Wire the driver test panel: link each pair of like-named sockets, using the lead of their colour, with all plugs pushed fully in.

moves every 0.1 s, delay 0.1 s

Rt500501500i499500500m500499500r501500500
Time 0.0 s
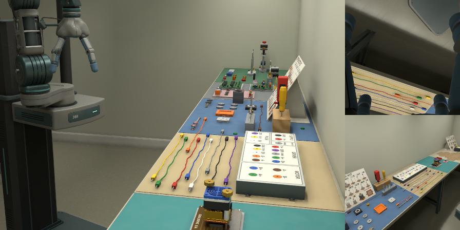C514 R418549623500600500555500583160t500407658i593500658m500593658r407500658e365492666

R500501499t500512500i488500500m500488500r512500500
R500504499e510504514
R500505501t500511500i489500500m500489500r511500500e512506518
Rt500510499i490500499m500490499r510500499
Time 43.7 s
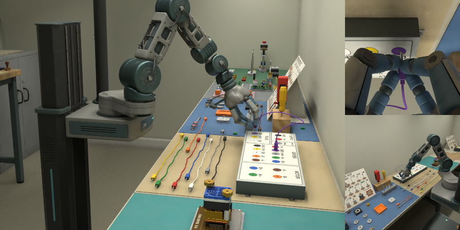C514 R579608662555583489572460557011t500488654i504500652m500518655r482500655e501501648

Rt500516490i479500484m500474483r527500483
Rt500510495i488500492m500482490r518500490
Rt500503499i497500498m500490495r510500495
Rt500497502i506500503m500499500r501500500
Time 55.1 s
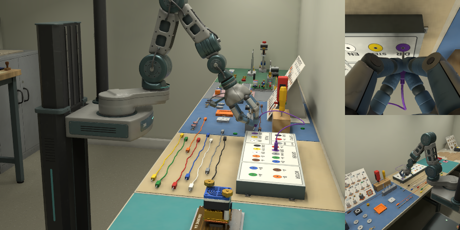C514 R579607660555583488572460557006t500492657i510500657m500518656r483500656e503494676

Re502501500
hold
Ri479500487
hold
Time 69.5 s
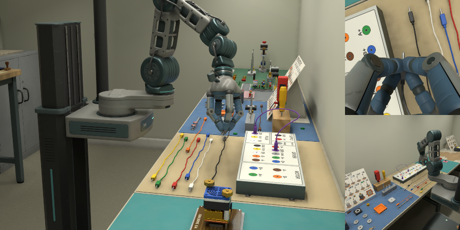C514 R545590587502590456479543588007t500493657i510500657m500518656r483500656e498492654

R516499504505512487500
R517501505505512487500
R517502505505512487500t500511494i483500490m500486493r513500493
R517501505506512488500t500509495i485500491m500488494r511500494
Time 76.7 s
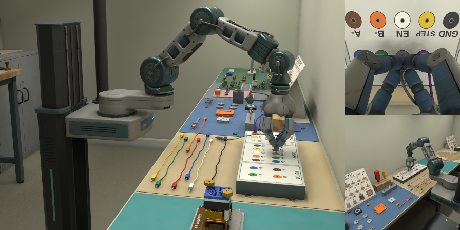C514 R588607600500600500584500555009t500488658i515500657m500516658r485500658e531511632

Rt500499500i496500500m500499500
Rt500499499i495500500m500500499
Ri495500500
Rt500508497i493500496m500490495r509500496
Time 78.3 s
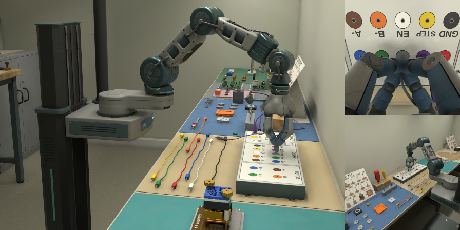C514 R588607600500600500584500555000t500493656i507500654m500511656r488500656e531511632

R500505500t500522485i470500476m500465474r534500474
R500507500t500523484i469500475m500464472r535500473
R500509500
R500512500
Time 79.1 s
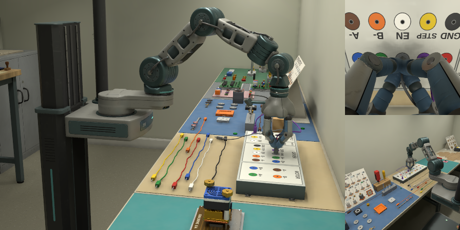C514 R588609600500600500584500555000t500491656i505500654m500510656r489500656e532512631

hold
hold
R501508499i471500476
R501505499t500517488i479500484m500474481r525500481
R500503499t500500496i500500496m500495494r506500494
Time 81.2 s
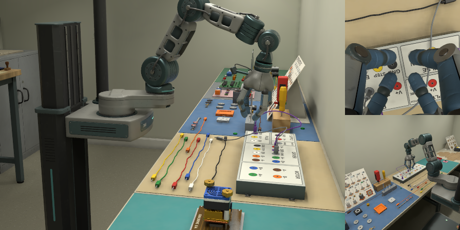C514 R569591635481597514592512537033t500474657i526500658m500526657r475500658e519500651

R476506542504507509500
R477511541504507509500
R478516541504507508500
R479520539504506508500
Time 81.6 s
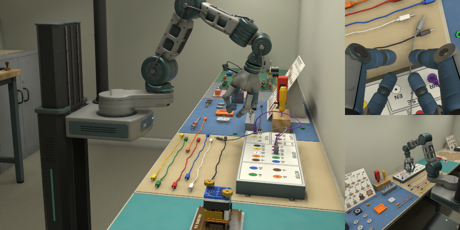C514 R559594653471593521593522528032t500474657i526500658m500526657r475500658e518499658

R480523537503506508500
R483526532503505507500
R486527525502505506500
R491524515501503504500
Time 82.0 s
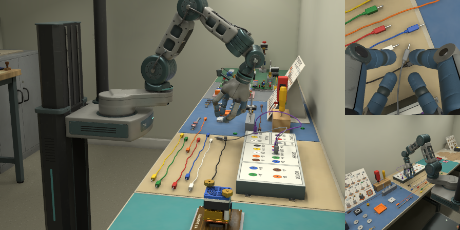C514 R551605668463589528592531522032t500474657i526500658m500526657r475500658e522502661

R496520507501502502500
R499511502
R500504500
R500500500
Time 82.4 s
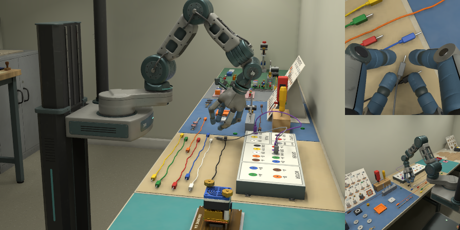C514 R549611671461587530592534519032t500474657i526500658m500526657r475500658e525504661

hold
R499501500500501500500
R495508504500507500500
R491515509500514500500
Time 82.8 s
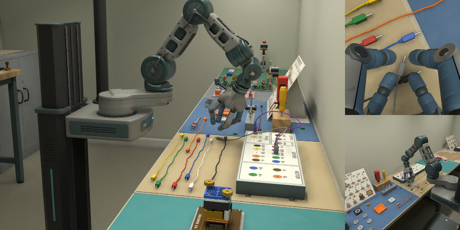C514 R549612671462587530592534518032t500474657i526500658m500526657r475500658e525504660

R490518511500518500500
R491517509499518500500
R495514505500511500500
R499511500500504500500
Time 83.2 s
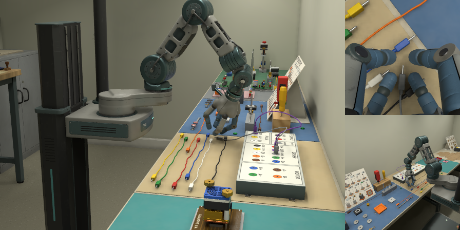C514 R545620676470587538594535495032t500474657i526500658m500526657r475500658e525505659

R503508496
R504505494
R506503492
R507503491
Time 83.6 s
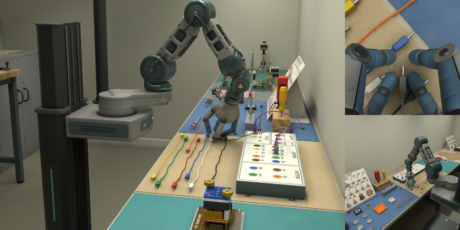C514 R546622674470587539594534494030t500474657i526500658m500524657r475500658e527506657

R508503490m500503501
R508502489
R504501494m500505502r497500501
R500501500m500505502
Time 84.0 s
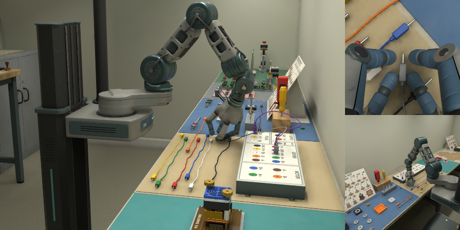C514 R549623670471587538594534493030t500474657i526500658m500523656r477500657e528508655

Rm500505502r496500501
R499501502m500505502r496500501
Rm500505502r496500501
Rm500506502
R499502501t500505500i495500500m500499501r502500501
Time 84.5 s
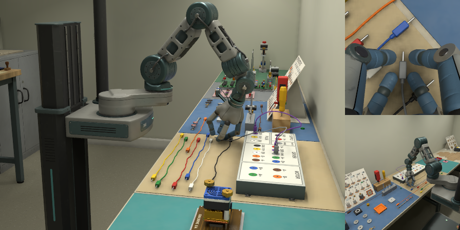C514 R549623670471588538594534493031t500474657i526500658m500524657r476500657e528508655

R499503501m500497501r503500501
R499503502t500505500i495500500r503500501
R498503502t500505500i495500500m500496501r504500501
Rt500505500i495500500m500501501r499500501
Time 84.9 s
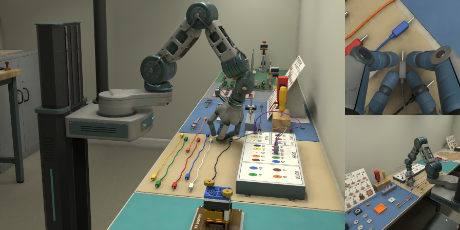C514 R549623670471588538594534493021t500480657i520500658m500520657r480500657e528508655

Rt500505500i495500500
R499502501t500505500i495500500r497500500
Rt500505500i495500500
R499501501t500505500i495500500
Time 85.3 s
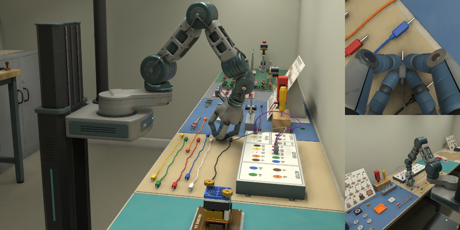C514 R549623671471588538594534493014t500486658i515500658m500520657r480500657e528508655

Rt500505500i494500500
Rt500505500i494500500
Rt500506500i494500500
Rt500504497i493500496m500495498r504500498
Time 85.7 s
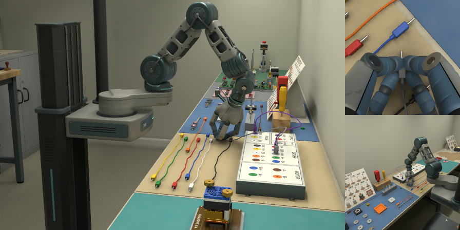C514 R548623671471588538594534493011t500490659i511500659m500520657r479500657e528508655

Rt500511492i482500488m500484492r515500493
Rt500518487i472500480m500474485r525500486
Rt500520487i471500478m500473483r527500484
Rt500515491i479500486m500481489r518500490
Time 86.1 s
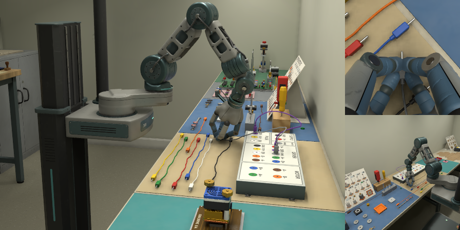C514 R548623671471587538594534493008t500490657i509500657m500517656r482500655e528508655

Rt500514492i480500487m500482491r516500492
hold
R500496500
R500491500m500482490r517500491
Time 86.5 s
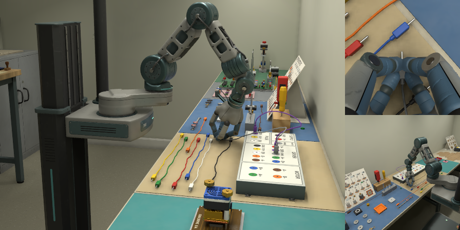C514 R548623671470587538594534494007t500491657i509500657m500517656r482500656e528507655

R500484500
R500477500
R500473500
R499474500t500514492i479500486m500481489r519500490
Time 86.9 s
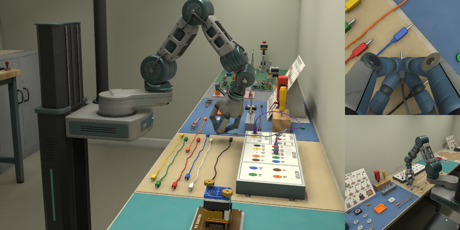C514 R548614671471588538594534493007t500491657i509500657m500517656r482500656e522503657

R499484500t500516490i476500484m500478487r521500488
R500495500t500518489i474500481m500475485r524500486
Rt500516490i475500483m500477486r522500487
Rt500513492i480500487m500482490r517500491
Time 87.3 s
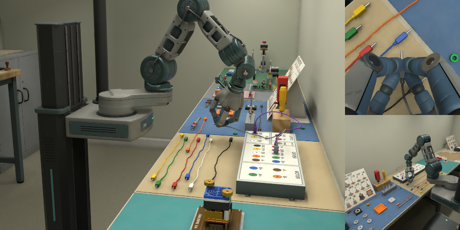C514 R548610671471588538594534493006t500491657i509500657m500517656r482500656e520501658

hold
R500496499500500499500
R501485498500499498500t500513493e489495507
R505474496499498495500
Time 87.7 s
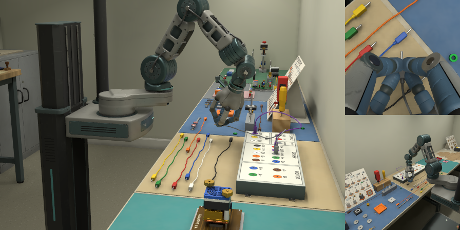C514 R549607670472588538594533494007t500491657i509500657m500517656r482500656e518500659

R511468491497495490500t500514492i479500486m500481489r519500490
R516468485495493487500
R520472482495492486500
R522479482494492485500r518500490
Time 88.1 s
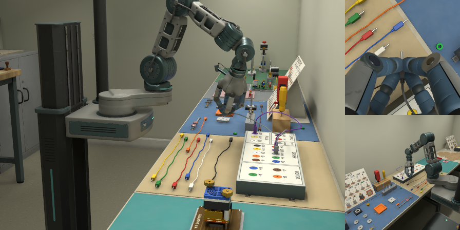C514 R555594665485594531599516501007t500491657i509500657m500517656r482500656e508496663

R522487481494492485500t500513492i480500487m500482490
R521492481494492486500
R522497481493492486500
R523500481492492486500
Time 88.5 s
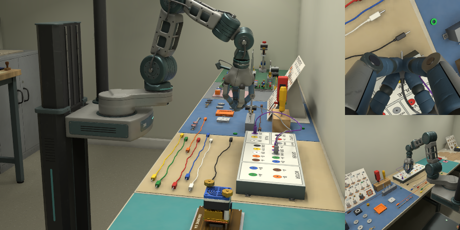C514 R565590656502598521599495513007t500491657i509500657m500517656r482500656e504494664

R522502481492492486500t500515491i477500485m500480488r520500489
R522503480492492487500t500517490i475500483m500477486r523500487
R522503480491492487500t500518488i472500480m500474484r525500484
R522502480490492486500
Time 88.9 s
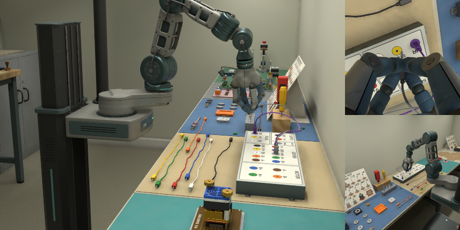C514 R576591647519598511594478527006t500491656i509500657m500517656r482500656e504494664

R522502481490493486500
R522502481490493487500t500518489r525500485
R523503480490493488500
R523505480489492488500
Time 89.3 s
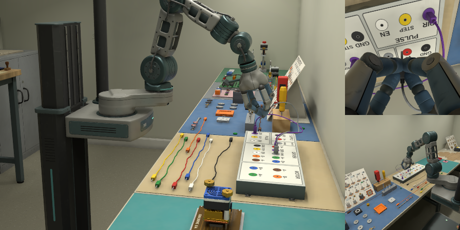C514 R586592639537593500585466541006t500492656i509500657m500517656r482500656e505494663

R522511481489493488500
R520518483489494489500
R514526488490495490500
R507530493493496493500
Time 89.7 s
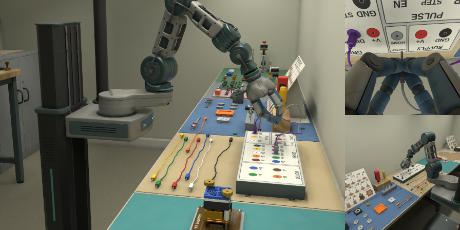C514 R595599631552585490574461555006t500492656i509500657m500517656r482500656e511496659

R502527498497498496500
R500520500
R500510500t500517490i474500482m500476485r523500486
Rt500513493i480500487m500483490r517500491
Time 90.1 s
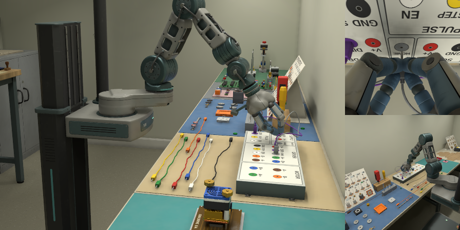C514 R595608630555583489572460557006t500492656i509500657m500517656r482500656e516499656

hold
hold
R500504500t500515491i477500485m500479488r520500489
R501507500t500517489i474500481m500476485r524500485
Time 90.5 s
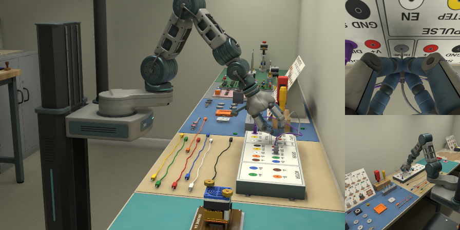C514 R595608630555583489572460557007t500491657i509500657m500517656r482500656e517499656

R502507500t500518489i473500481m500475485
R503504499499500500500
R504503499t500519488i471500479m500473483r526500483
R504504500500500501500t500521486i468500476m500470480r530500481
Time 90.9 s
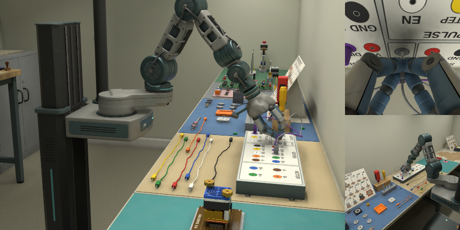C514 R597610630555583488572461558006t500492656i509500657m500517656r482500656e519501656

R499502500501501502500t500518489i473500481m500475484r524500485
R495501501501500503500t500520487i470500477m500472481r528500482
R492501501501500504500t500519488i471500479m500473483r526500484
R490502501501500506500t500520487i470500477m500472481r528500482
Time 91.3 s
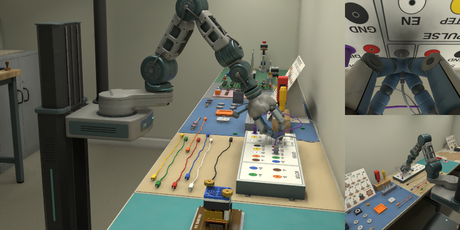C514 R595610630552585489573463557006t500492656i509500657m500517656r482500656e518500656

R493503501502500512500t500522485i467500474m500468478r531500479
R498503500504500517500t500524483i464500470m500465475r534500476
R501504499504500520500
R501506499504500521500t500524483
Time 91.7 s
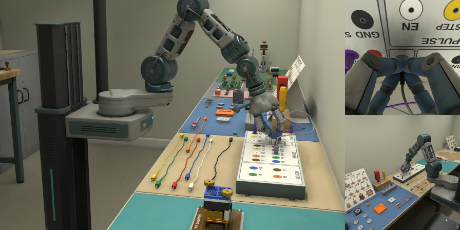C514 R594611630533594493579476556005t500492656i508500657m500516656r482500656e522502655

R501504500504501520500t500522485i467500474m500468478r531500479
R501504500504501519500t500518488i471500478m500473482r527500483
R500503499504500516500t500510492i481500485m500480488r520500488
R500501500503500511500t500494498i501500496m500495497r506500497
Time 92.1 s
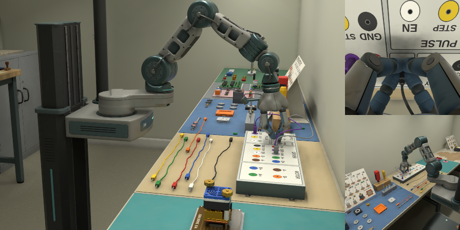C514 R594611630509600498583494555006t500492656i509500657m500516656r482500656e531508652

R499500500501500506500t500483501i516500500m500506501r495500501
R499499500t500483502i517500502m500508502r494500502
R501495500501500502500t500488503m500508502r494500502
R503492499501500502500i507500502m500506502
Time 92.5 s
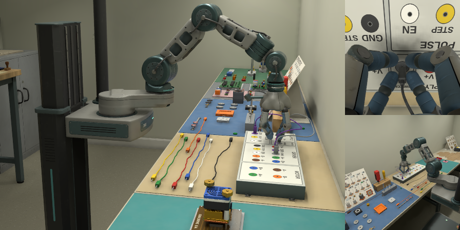C514 R594610630503600499584498555029t500475657i524500657m500523657r477500657e532509651

R508491498500500503500m500502500r499500500
R511493497t500501500i500500501m500499500
R509496498500500501500i499500500r501500500
hold
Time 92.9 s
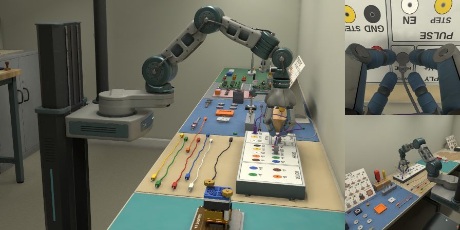C514 R597607630500600499584500555030t500475657i525500658m500524658r476500657e535511650

hold
Rt500505500i494500500m500495500r505500500
hold
Rt500505500i494500500m500494500r506500500
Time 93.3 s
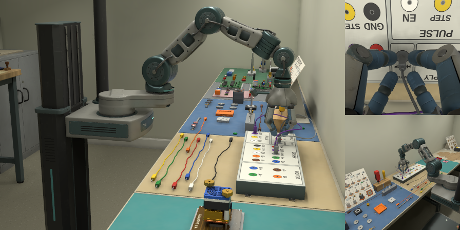C514 R598607630500600499584500555023t500479657i522500658m500521658r479500658e535511650

Rt500505500i494500500m500494500r506500500
R500501500t500505500i494500500m500494500r505500500
Rt500505500i494500500m500494500r506500500
Rt500505500i494500500m500494500r506500500
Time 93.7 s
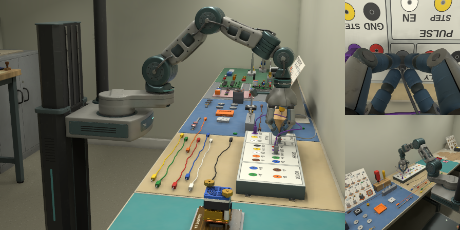C514 R598607630500600499584500555012t500484657i515500658m500515658r485500658e535512650

Rt500505500i494500500m500500499r501500500
Rt500505500i494500499
Rt500505500i499500499
Rt500505497i491500495m500491496r510500495
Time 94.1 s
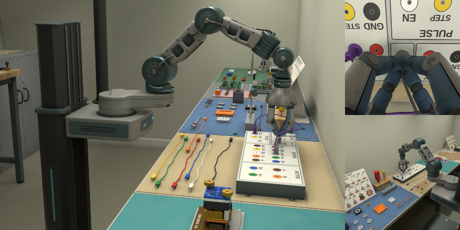C514 R598607630500600499584500555007t500489658i512500659m500515657r485500658e535511650

Rt500505496i489500494m500489496r512500495
Ri489500495
Rt500505497i489500495m500490496r511500495
Rt500505498i490500495m500489495r512500494
